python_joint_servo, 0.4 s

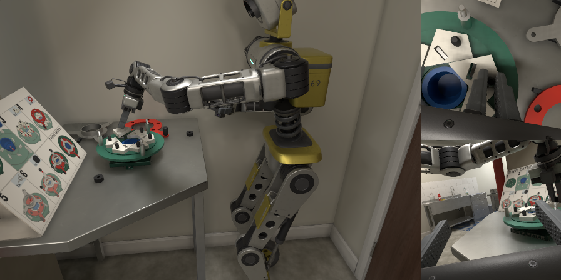R joints -46 -3 13 135 -67 64 -101, 256 -111 138, 60 76 24, 78 -63 5, 110. L joints 80 0 -81 64 -127 87 74, 577 -29 106, 41 9 -91, 19 -98 0, 10. Torso joints 439. Base. Camera 281 953 514, -3 -90 -44, -100 3 -1
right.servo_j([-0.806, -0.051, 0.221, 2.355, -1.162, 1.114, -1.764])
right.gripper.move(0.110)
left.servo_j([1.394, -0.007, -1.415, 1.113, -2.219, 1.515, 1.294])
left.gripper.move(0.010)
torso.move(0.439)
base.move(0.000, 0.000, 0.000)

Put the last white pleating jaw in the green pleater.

left.servo_j([1.388, -0.003, -1.417, 1.117, -2.221, 1.511, 1.296])
left.gripper.move(0.000)
